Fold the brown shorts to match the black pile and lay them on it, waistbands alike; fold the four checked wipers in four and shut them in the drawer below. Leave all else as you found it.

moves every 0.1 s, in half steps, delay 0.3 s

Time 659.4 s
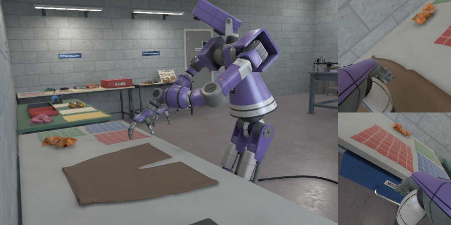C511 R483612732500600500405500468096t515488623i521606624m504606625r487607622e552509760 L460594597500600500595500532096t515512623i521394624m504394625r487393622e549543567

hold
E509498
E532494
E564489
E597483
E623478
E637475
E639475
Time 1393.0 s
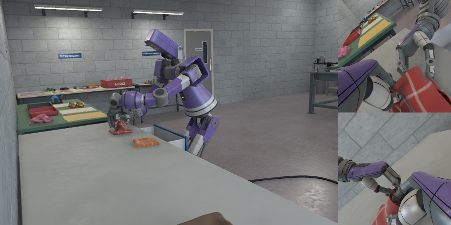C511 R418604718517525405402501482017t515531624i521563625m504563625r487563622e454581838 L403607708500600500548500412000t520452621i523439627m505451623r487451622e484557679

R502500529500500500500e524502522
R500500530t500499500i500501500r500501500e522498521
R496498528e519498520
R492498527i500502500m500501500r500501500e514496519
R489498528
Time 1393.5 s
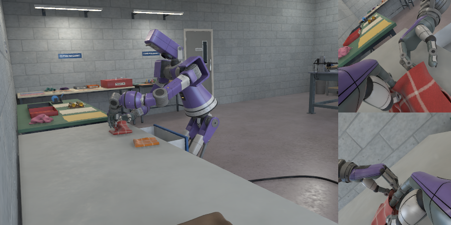C511 R419603724518524405402501482019t515530624i521563625m504564625r487564622e459581844 L403606708500600500548500412000t520452621i523439627m505451623r487451622e484557679

R490496526t500499500m500502500r500502500
R490496526m500501500r500501500
R487494527t500498500i500501500m500501500r500501500
R487492527r500501500
R488492526i500502500m500501500
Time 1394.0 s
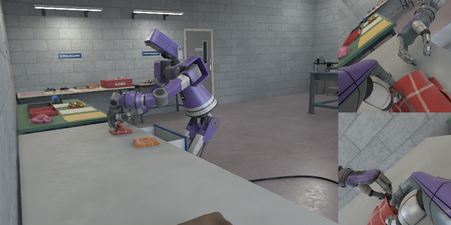C511 R417603732518524405402501482022t515529624i521565625m504566625r487566622e461579849 L403607708500600500548500412000t520452621i523439627m505451623r487451622e484557679

R489492524m500501500r500501500
R489492524t501499500m500501500r500501500
R492494518
R493496512
R496498507
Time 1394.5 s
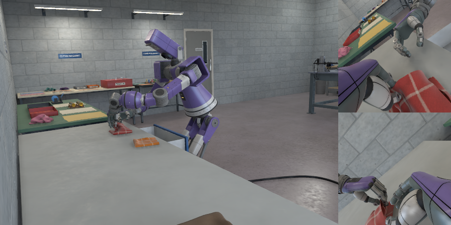C511 R414600739518524405402501482025t515527624i521567625m504567625r487567622e462575854 L403607708500600500548500412000t520452621i523439627m505451623r487451622e484557679

hold
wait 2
L499500502498500499500
L497502501495500497500
L495506502493500496500
L492508502489500494500
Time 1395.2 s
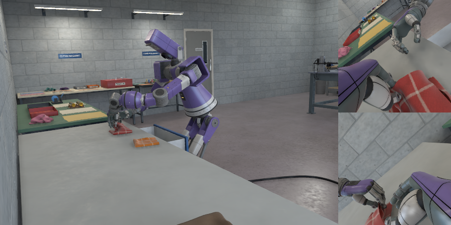C511 R413600741518524405402501482026t515526624i521567625m504567625r487568622e462574855 L403607708500600500548500412000t520452621i523439627m505451623r487451622e484557679

L491508504488500493500
L491506504486500492500
L491508504486500492500
L489508503486500492500
L491506504488500493500
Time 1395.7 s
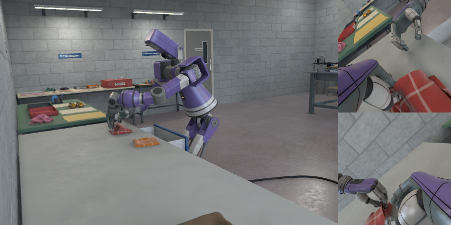C511 R413600741518524405402501482026t515526624i521567625m504567625r487568622e462574855 L401608708505599491548489413000t520452621i523439627m505451623r487451622e479554683

L495504502489500494500
L496504500492500498500
hold
hold
hold
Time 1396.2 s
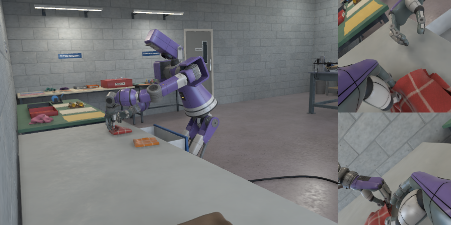C511 R413600741518524405402501482026t515526624i521567625m504567625r487568622e462574855 L399610709512597480546477415000t520452621i523439627m505451623r487451622e475551689

hold
Lt499482490i497523490m500503498r500498500
Lt497499498i498511495m499494500r500492500
Lt496515503i499500498m499487502r500484501
Lt496520504i500497499m499485503r500488500
Lt496519503i500495499m500488502r500492499
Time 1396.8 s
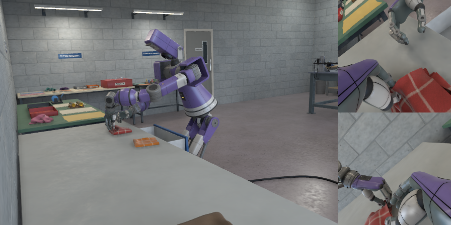C511 R413600741518524405402501482026t515526624i521567625m504567625r487568622e462574855 L399610709511597479547476415000t519452621i521438627m505450623r487448622e475551689

Lt498510501i500496500m500496500r500497499
Lt500502500i500499500
Lm500501500
Lt500498500
Lt500499500
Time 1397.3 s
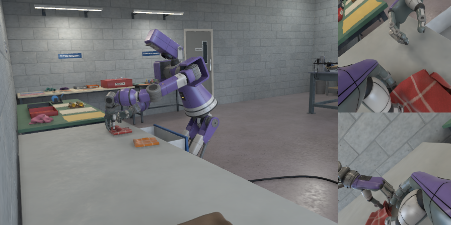C511 R413600741518524405402501482026t515526624i521567625m504567625r487568622e462574855 L399610709511597479547476415022t515472624i521435625m504435625r487435621e475551689

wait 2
L495500504503500499500
L492500507504498500500
L490500510505498503500
L487500511507496504500
L486500513509496505500
L484500516511496506500
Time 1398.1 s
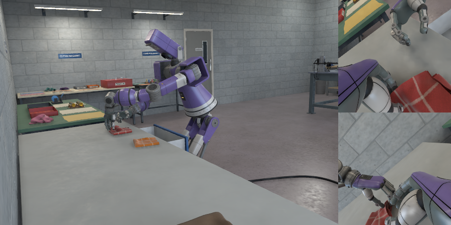C511 R413600741518524405402501482026t515526624i521567625m504567625r487568622e462574855 L398610710511598482547479415021t515472624i521435625m504435625r487435621e474550691

L482498515511496506500
L482494515510496508500
L483490514510496508500
L486488513511496506500
L491486509509496505500
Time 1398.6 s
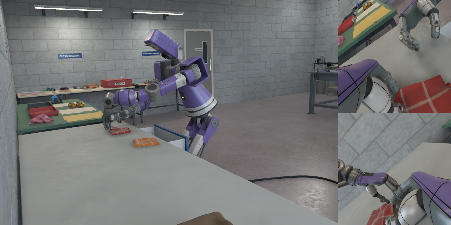C511 R413600741518524405402501482026t515526624i521567625m504567625r487568622e462574855 L393610714506599491552489415021t515472624i521435625m504435625r487435621e472551694

L497486505508498507500t500501500i500499500m500499500r500499500
L502484501506498506500
L503480499505498503500i500499500m500499500r500499500
L502478501505498503500i500499500r500499500
L504478502505496503500t500501500i500499500m500499500r500499500
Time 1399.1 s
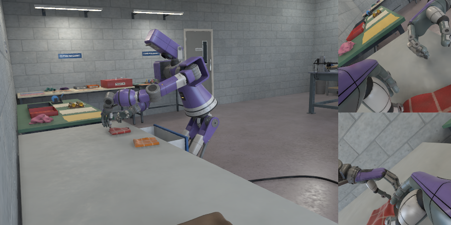C511 R413600741518524405402501482026t515526624i521567625m504567625r487568622e462574855 L391606717501600499555498416023t515472624i521434625m504434625r487434621e474552691

L505476503505498503500
L508476502504498502500i500499500r500499500
L508480502504498502500
L508488502
L504492502
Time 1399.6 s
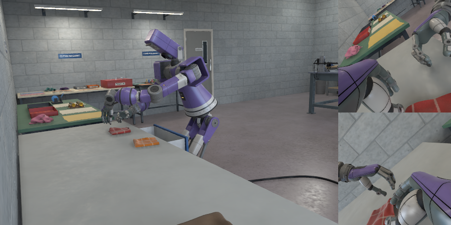C511 R413600741518524405402501482026t515526624i521567625m504567625r487568622e462574855 L392599718498600503556504417025t515473624i521433625m504433625r487433621e477552686

hold
L500500500
hold
Rt500499500i500501500m500501500r500501500 L501500498t500502500i500499500m500498500r500499500
R503498504504500505500 L506500494
R507494508508500511500t500497500i500503500m500503500r500503500 L510500490500502500500t500502500i500498500m500498500r500498500
R514492512510500515500m500503500 L514500483t501503500i500497500m500497500r500497500
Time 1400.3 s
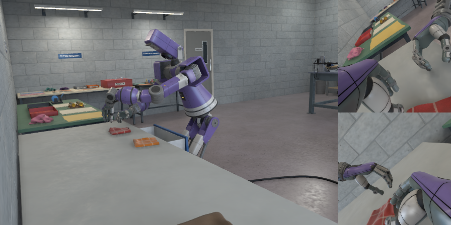C511 R413600741518524405402501482026t515526624i521567625m504567625r487568622e462574855 L393598718498600504557505418025t515473624i521433625m504433625r487432621e478553685

R518490517514500517500t500497500i500503500m500503500r500503500 L519500478500502500500m500498500
R521490516516502520500t500496500i500503500m500504500r500503500 L521502478498504499500t500505500i500495500m500495500r500495500
R524488515517502523500m500503500 L521502478498504499500t500502500i500498500m500498500r500498500
R526490514519500524500t500495500i500504500m500504500r500504500 L520502477498504499500t500506500i500494500m500494500r500494500
R527492513519500524500t500497500i500503500m500502500e495472518 L519502478498504499500t500502500i500498500m500498500r500498500
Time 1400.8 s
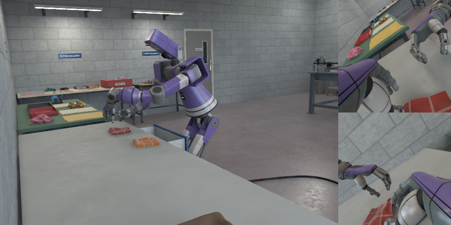C511 R416598744514535407402491482033t515523624i521571625m504571625r487572622e462570860 L397598714498600504555504417033t515477624i521429625m504429625r487429622e481554680

R528494511517500523500t500495500i500505500m500505500r500505500 L518504480498504499500t500507500i500494500m500494500r500494500
R529494509517500523500t500498500i500502500m500502500r500502500 L514504483t500502500i500499500m500499500r500499500
R530496507518502521500t500495500i500505500m500505500r500505500 L511504483501504498500t500507500i500494500m500494500r500494500
R532496508518502521500t500498500i500502500m500502500r500502500 L509504487t500502500i500498500m500499500r500498500
R533498507519500524500t500495500i500505500m500505500r500505500 L509504487498502499500t500505500i500495500m500495500r500495500
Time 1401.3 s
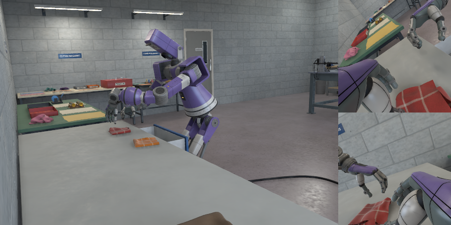C511 R423597748503552415406472479046t515517624i521577625m504577625r487577622e462563865 L402598708498600502552503415047t515484625i521422625m504422626r487422622e485555676

R535500503519500524500t500498500i500502500m500502500r500502500 L508506489498502499500t500502500i500498500m500498500r500498500
R541500500517500523500t500495500i500505500m500505500r500505500 L508508489498502499500t500503500i500497500m500497500r500497500
R542500498517500523500t500498500i500502500m500502500r500502500 L506508489500502500500m500498500
R540502497519500524500t500495500i500505500m500505500r500505500e511520492 L506508489500502500500
R541502495518500521500t500498500i500502500m500502500r500502500e513524489 L507510492t500501500i500499500m500498500r500499500
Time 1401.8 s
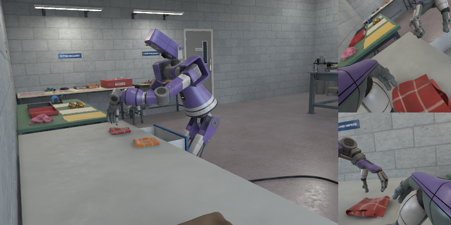C511 R431596750489566425414456474055t515512624i521582625m504582625r487582622e464563866 L405600704499600502550502413057t515489625i521417625m504417626r487417622e487555674

R541502493518502521500t500495500i500505500m500504500r500505500e519530486 L506512494498502499500i500499500
R542506491517502523500t500498500i500502500m500501500r500502500e527536483 L504512493t500501500i500499500r500499500
R540508490517500523500t500495500i500504500m500505500r500504500 L503514495500502500500
R538508489517500523500t500498500i500501500m500502500r500501500 L502516496
R538504484518500521500t500495500i500504500m500505500r500504500 L501516498
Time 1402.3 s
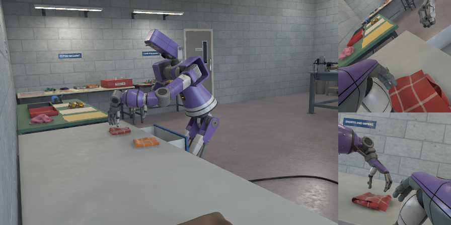C511 R442597749473573438425444467067t515506624i521588625m504588625r487589622e470571862 L406602702500600501549501413061t515491625i521415625m504415626r487415622e488556674

R539508483518500521500t500498500i500502500m500502500r500502500 L501522498
R536510481516500520500t500496500i500504500m500504500r500505500 L501524498
R534514480515502518500m500502500r500502500 L501524498
R527512480511500513500t500497500i500503500m500503500r500503500 L500520500
R519508486509500509500 L500516500
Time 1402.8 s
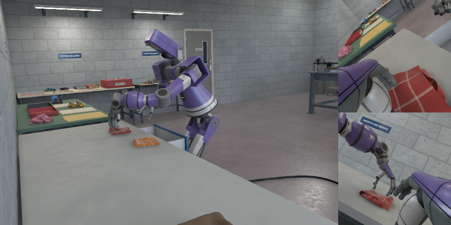C511 R452599746457575450437435457076t515501624i521592625m504593625r487593622e479581856 L407607701500600501548501412061t515491625i521415625m504415626r487415622e488558675

hold
R504502497501500503500
hold
hold
L500500500
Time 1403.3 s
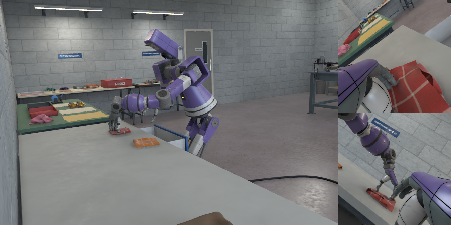C511 R457601743449574457443433452083t515498624i521595625m504596626r487596622e485586851 L407611701500600501548501412061t515491625i521415625m504415626r487415622e488559675

L500502500
hold
L500504500
hold
L500504500
L500504500
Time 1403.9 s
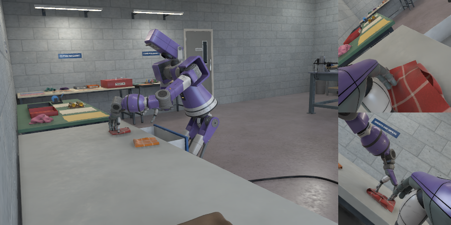C511 R457601743449574456444433452083t515498624i521595625m504596626r487596622e485586851 L407612701500600501548501412061t515491625i521415625m504415626r487415622e488559676

L500504500
L500504500
hold
Li500499500m501500500
hold
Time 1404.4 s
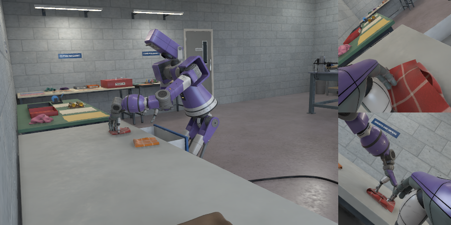C511 R457601743449574456444433452083t515498624i521595625m504596626r487596622e485586851 L407612701499600501548501412062t515492625i521415625m504415625r487415622e488560676

Lt501500500
hold
L505502503
L509504505
L514504508i499499500
L519504511
L522504510
L524504511
L523504513
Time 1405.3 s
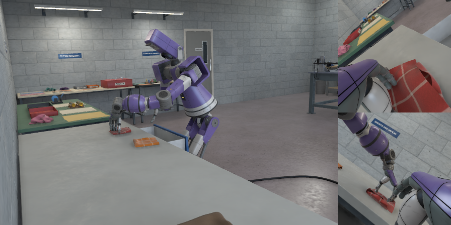C511 R457601743449574456444433452083t515498624i521595625m504596626r487596622e485586851 L409612702499600501548501412062t515492625i521414625m504414625r487415622e491561674

L523504513i501500500
L523504513t500501499m499500499
L524504511
L525504513
L523504513
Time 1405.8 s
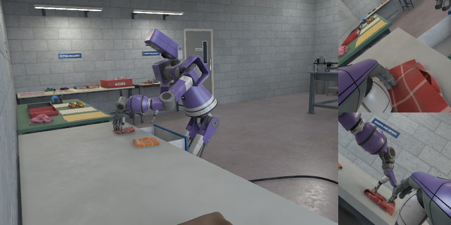C511 R457601743449574456444433452083t515498624i521595625m504596626r487596622e485586851 L415612705499600501548501412062t515492624i521414625m504414625r487415622e497564671

L523504513m500500501
L525504513t501500501
L526504512m501500501
L524504511t501499501
L523504513
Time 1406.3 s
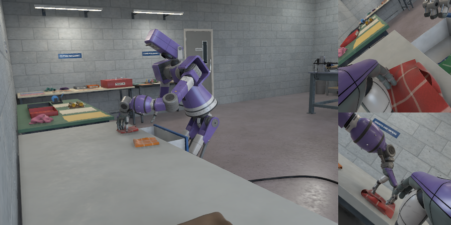C511 R457601743449574456444433452083t515498624i521595625m504596626r487596622e485586851 L420613709499600501548502412063t515493624i521414625m503414625r487415622e502565668

L523504513
L525504513
L526504512
L524504511
L523504513
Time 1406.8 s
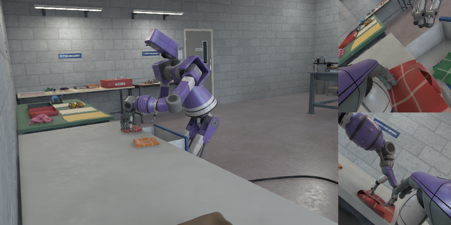C511 R457601743449574456444433452083t515498624i521595625m504596626r487596622e485586851 L426612712499600501548501412062t515492625i521414625m504414625r487415622e506567666

L523504513
L523504513
L523504513i500501500
L522504510
L518504508
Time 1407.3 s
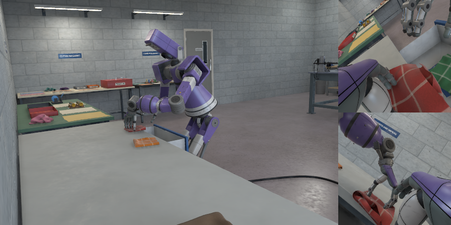C511 R457601743449574456444433452083t515498624i521595625m504596626r487596622e485586851 L432612715499600501548501412062t515492625i521414625m504414625r487415622e510568665

L512504507
Lt501501499i500500499
hold
hold
Li500500501
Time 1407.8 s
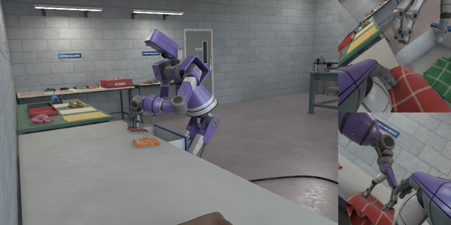C511 R457601743449574456444433452083t515498624i521595625m504596626r487596622e485586851 L437612717499600501548501412062t515492625i521415625m504415625r487415622e513568664

hold
Lt500500501
hold
Li500499500
hold
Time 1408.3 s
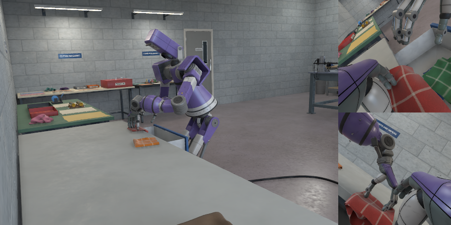C511 R457601743449574456444433452083t515498624i521595625m504596626r487596622e485586851 L437613717499600501548502412062t515492624i521415625m504415625r487415622e513569664

hold
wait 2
L496504498t500499500m499500500
L491504495
L484504491
L479504488
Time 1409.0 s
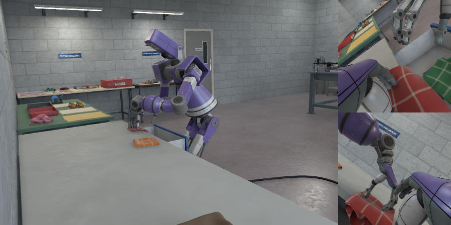C511 R457601743449574456444433452083t515498624i521595625m504596626r487596622e485586851 L437612717499600501548501412062t515492625i521415626m504415625r487415622e513568664

L477504487
L475504487498500499500t499500500
L475502487m500500499
L476502485i499500500
L476502485m501500500
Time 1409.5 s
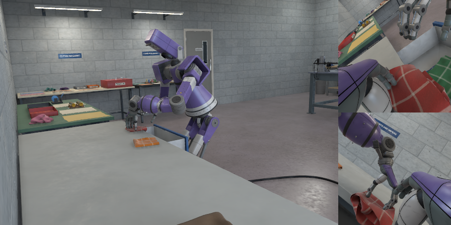C511 R457601743449574456444433452083t515498624i521595625m504596626r487596622e485586851 L432613715500600501548501412062t516492625i521414626m503415625r487415622e509568666

L476502485
L475502487
L476504485500498500500i500500499
L475504484500496500500t499501499
L474502481500494500500
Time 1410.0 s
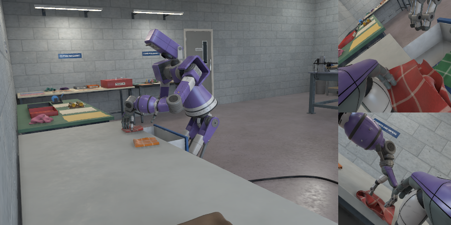C511 R457601743449574456444433452083t515498624i521595625m504596626r487596622e485586851 L426612711500600501548501412062t515492625i521414625m504414625r487415622e504566667

L474502481500492500500m499500501
L473504483500492500500i500500501
L476504485497492501500
L481504485497492501500t500500501
L486504488500490500500
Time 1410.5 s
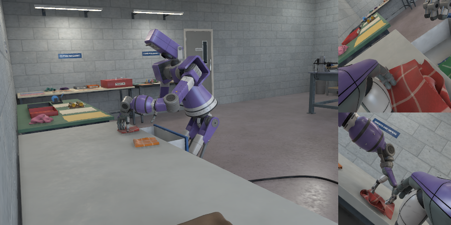C511 R457601743449574456444433452083t515498624i521595625m504596626r487596622e485586851 L419613707500600502552501415063t515492624i521414625m504415625r487415622e500565669

L490504490500488500500i501500500
L493504492498484499500
L495504493498482499500
L497504494500480500500
L498504492500480500500
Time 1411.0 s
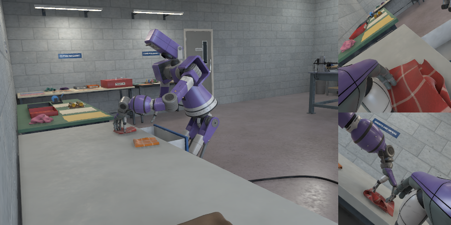C511 R457601743449574456444433452083t515498624i521595625m504596626r487596622e485586851 L415612704499600501560501420062t515492625i521415625m504415625r487414622e499565669

L498504492498480499500
L498504495498480499500t501500500
L497504496500480500500
L499504497500480500500
L499504497500480500500m500499500
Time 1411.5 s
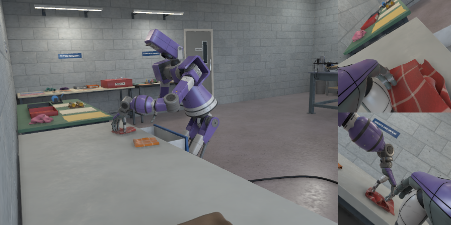C511 R457601743449574456444433452083t515498624i521595625m504596626r487596622e485586851 L414612702499600500573501432062t515492625i521415625m504415625r487414622e502566668

L501502498501482498500
L501502498499486497500i499500500
L501504498498492499500
L500504500500496500500
hold
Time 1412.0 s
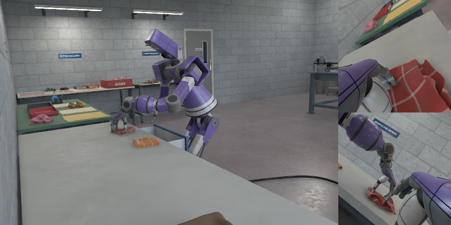C511 R457601743449574456444433452083t515498624i521595625m504596626r487596622e485586851 L414612702499600501584501445062t515492625i521415625m504414625r487414622e504567668

hold
L500492500500502500500t500499500m500501500
L500482500500506500500i500502500m500502500r500501500
L500472500500510500500t500494500i500504500r500505500
L500464500500514500500t501486499i500508500m500504500r500506500
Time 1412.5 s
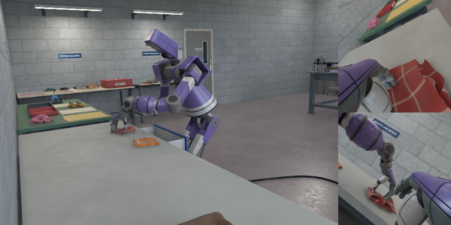C511 R457601743449574456444433452083t515498624i521595625m504596626r487596622e485586851 L414612702499600501585501447062t515492625i520415625m504414625r487414622e504567668

L500468500500516500500t501478497i500512499m500507499r500505500
L500480500500520500500t500503500i501499500m500502500r500499500
L499490502501524498500m500499500
L496496503501530498500t499510501i500497500m500500501r501500500
L495498504500532500500t500503500i500499500m500500501r501500500
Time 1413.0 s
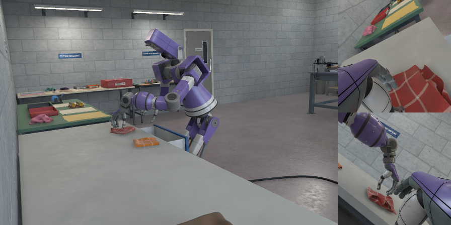C511 R457601743449574456444433452083t515498624i521595625m504596626r487596622e485586851 L414605702499600500577501436038t516476623i521424625m504421625r487420622e502563666

L496500507500532500500i500501500m500501500r500501500
L495500509500530500500
L494500511500530500500t500499500r500502500
L494500511500532500500t500495500i500502500m500502500
L494500511500532500500t500498500r500502500
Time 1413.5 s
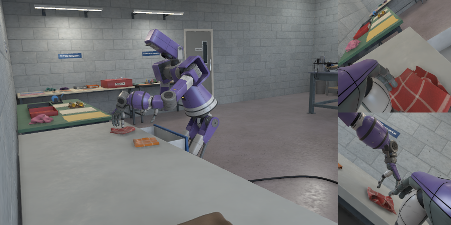C511 R457601743449574456444433452083t515498624i521595625m504596626r487596622e485586851 L413604703500600501556501417051t515486624i521420625m504420625r487419622e496561669

L494500511500532500500t500495500i500503500m500502500
L494500511498532499500t500499500m500502500r500502500
L494500511498530499500t500497500i500502500
L494500511500530500500t500501500i500501500
L496504507500530500500r500501500
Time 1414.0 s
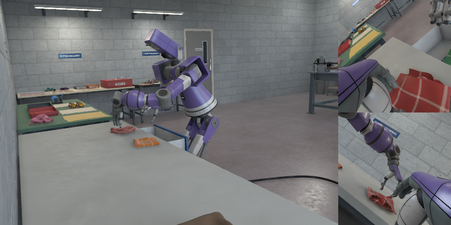C511 R457601743449574456444433452083t515498624i521595625m504596626r487596622e485586851 L411604706500600501528501404044t515482624i521423625m504423625r488422622e487557675

L496510507500528500500
L497524505500524500500
L497532505498520499500
L498530504498516499500
L499522502500512500500
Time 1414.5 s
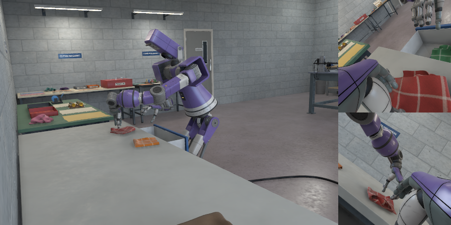C511 R457601743449574456444433452083t515498624i521595625m504596626r487596622e485586851 L410607708500600501501501400044t515483624i521424625m504423625r488423622e479553683

L500514500
hold
hold
hold
hold
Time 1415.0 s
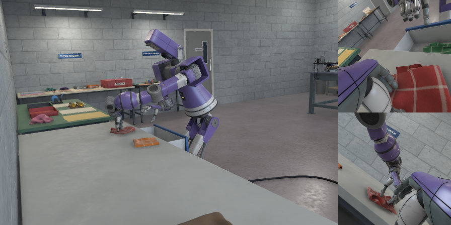C511 R457601743449574456444433452083t515498624i521595625m504596626r487596622e485586851 L410612709500600501492501400044t515483624i521424625m504423625r488423622e475552689

L500502500
L500504500
L500504500
L500504500
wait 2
L500504500
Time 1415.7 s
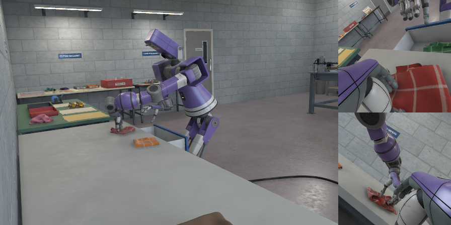C511 R457601743449574456444433452083t515498624i521595625m504596626r487596622e485586851 L410612709500600501493501400044t515483624i521424625m504424625r488423622e475552689

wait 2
L500504500498498499500
L501502498498494499500
L501504498500490500500i500499500
L502504496500484500500
L502504496500480500500
L503504495500478500500
